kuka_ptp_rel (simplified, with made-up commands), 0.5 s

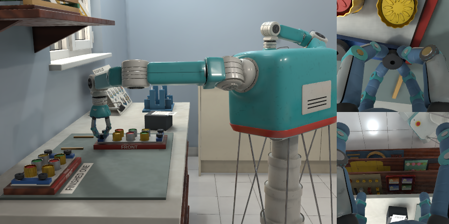R joints 82 81 -42 138 120 -102 -10, 281 -266 258, 0 0 -100, 0 100 0, 126, tips 0 -73 123, 72 0 123, 0 72 123, -72 0 123. L joints 68 75 -73 70 -83 79 -156, 513 520 61, 0 0 -100, -97 -26 0, 20, tips 0 17 122, 17 0 122, 0 -17 122, -16 0 122. Torso joints 394. Base. Camera -836 1260 457, 76 -62 -20, -63 -77 -2

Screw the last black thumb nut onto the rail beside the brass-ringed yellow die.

L: PTP_REL {A1 -0.15, A2 -0.18, A3 0.32, A4 -0.30, A5 -0.09, A6 0.27, A7 -7.84}
L: GRIP(5.3)
L: SET_thumb({thumb_x 0.0, thumb_y 4.5, thumb_z 2.5})
L: SET_index({index_x 5.0, index_y 0.0, index_z 4.0})
L: SET_middle({middle_x 0.0, middle_y -5.1, middle_z 3.7})
L: SET_ring({ring_x -5.2, ring_y 0.0, ring_z 3.7})
